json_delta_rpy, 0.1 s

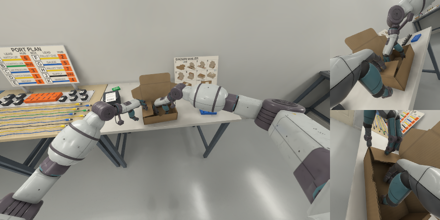R 746 -48 873, 0 0 -100, 49 87 0, 49, tips 18 21 153, 29 89 154, 6 92 154. L 704 90 937, 25 -28 -93, -67 64 -37, 69, tips 22 -13 153, 30 -103 155, 6 -103 154. Base. Head -7 45. Camera 174 -10 1482, 70 -9 -71, -12 -99 0

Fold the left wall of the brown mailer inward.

{"right": {"position": {"x": 0.6, "y": -0.8, "z": 3.6}, "grip": 0.40}, "left": {"position": {"x": 0.1, "y": -1.0, "z": 0.3}, "rotation": {"roll": 0.1, "pitch": 0.0, "yaw": 0.3}, "grip": 0.57}}
